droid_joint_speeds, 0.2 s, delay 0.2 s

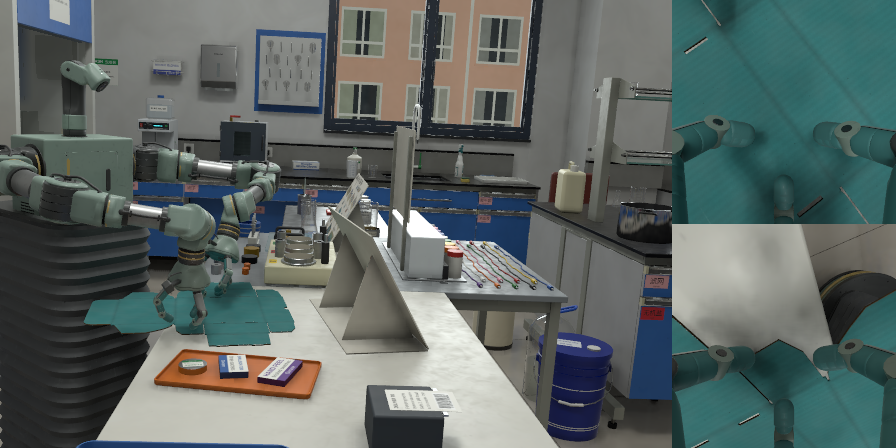R joints 86 12 -97 61 -115 103 28, 576 -64 877, -14 3 -99, -97 19 14, 53, tips 0 -34 136, 30 17 135, -30 17 135. L joints 84 50 -100 117 -112 58 -85, 458 120 890, 12 -48 -87, -74 -62 24, 53, tips 0 34 136, 30 -17 135, -30 -17 135. Torso joints 361. Base. Camera 1753 -1064 1389, -59 79 -17, 79 61 5

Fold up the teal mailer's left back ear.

[0.00, 0.00, 0.00, -0.01, 0.00, 0.00, -0.01, 0.65, 0.000, -0.012, -0.009, 0.019, 0.014, 0.005, -0.022, 0.014, 0.003, 0.00, -0.01, 0.00, -0.01, 0.00, 0.00, 0.00, 0.64, 0.000, 0.013, -0.009, 0.028, -0.016, 0.011, -0.028, -0.015, 0.011, 0.000, 0.000, 0.000, 0.00]
